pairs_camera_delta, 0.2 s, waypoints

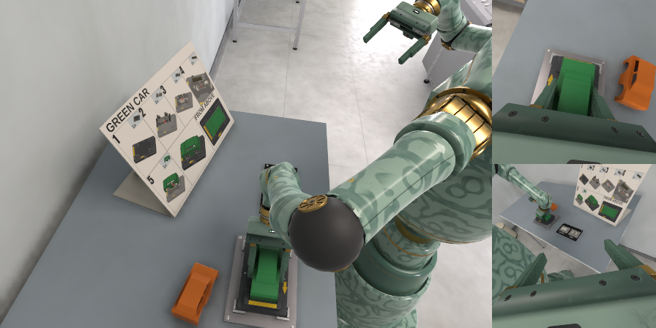R 367 -308 852, -72 69 9, -55 -65 52, 110. L 45 245 720, -14 98 13, -99 -15 4, 57. Base. Camera 746, 6 -66 -75

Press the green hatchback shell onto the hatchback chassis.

R: position x=-1 y=+0 z=-1 rotation rx=+0.1 ry=+0.0 rz=+0.0 | L: position x=+0 y=+1 z=+1 rotation rx=+0.7 ry=+0.0 rz=-0.1 grip=-9 | base forward=+0 left=+0 turn_left=+0.0
